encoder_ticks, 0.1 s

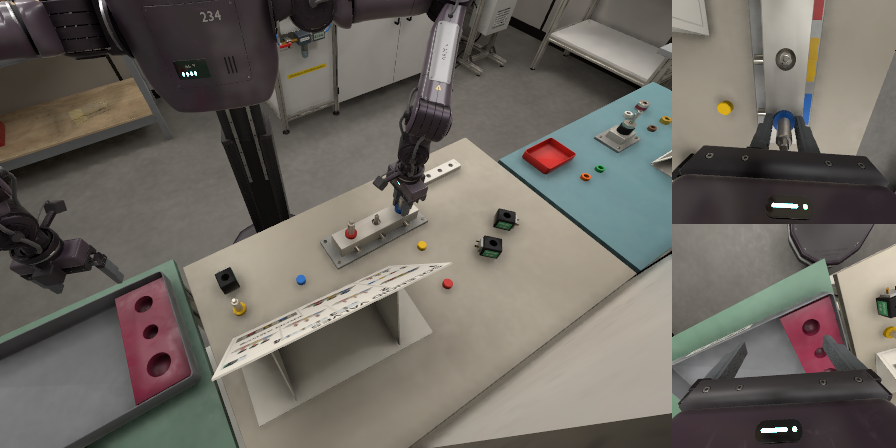R joints 113 61 -129 108 -69 5 134, 440 -321 1003, 0 0 -100, 0 100 0, 110. L joints 21 91 -51 116 -62 -12 -141, 311 408 914, 0 0 -100, -96 -28 0, 31. Torso joints 836. Base. Camera 834 143 1620, -58 9 -81, 18 98 -2
3336,2743,577,3275,1262,2101,3571,110,2288,3087,1463,3372,1345,1911,440,31,836,0,0,2048

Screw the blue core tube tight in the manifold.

3336,2743,577,3275,1262,2101,3571,110,2286,3090,1462,3376,1351,1911,414,0,836,0,0,2048
